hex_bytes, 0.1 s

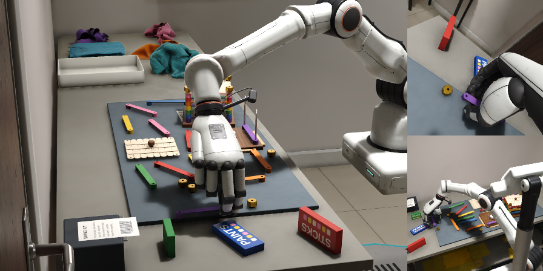R 50 676 1354, -1 100 2, 23 2 -97, 28, tips 22 42 177, 34 91 178, 9 91 179, -14 57 93, -30 56 84. Base. Camera 711, 0 36 93, 100 0 0

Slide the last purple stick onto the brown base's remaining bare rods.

806802802800800800CB6800800800800800800800800800800800800800800800800800800
